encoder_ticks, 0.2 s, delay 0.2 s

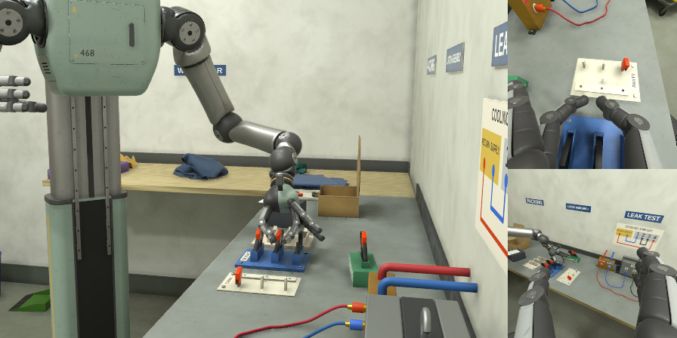R joints -14 45 30 116 -65 35 122, 455 -264 436, 42 91 -7, 89 -40 20, 126, tips 0 -75 145, 23 74 147, 0 74 147, -23 74 147. L joints -16 31 11 101 -56 -20 109, 473 300 93, 54 -43 -72, -67 -74 -6, 10, tips 0 15 144, 23 -99 133, 0 -13 146, -23 -103 129. Torso joints 906. Base. Camera 1595 -495 477, -83 53 -15, 54 84 0
1891,2561,2391,3372,1305,2443,3433,126,0,-75,145,23,74,147,0,74,147,-23,74,147,1869,2400,2169,3193,1416,1815,3293,10,0,15,144,23,-99,133,0,-13,146,-23,-103,129,906,0,0,2048

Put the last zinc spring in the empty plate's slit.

1890,2560,2393,3373,1305,2443,3433,126,0,-75,145,23,74,147,0,74,147,-23,74,147,1949,2333,2076,3104,1485,1786,3221,15,0,17,146,23,-103,129,0,-16,147,-23,-103,129,906,0,0,2048
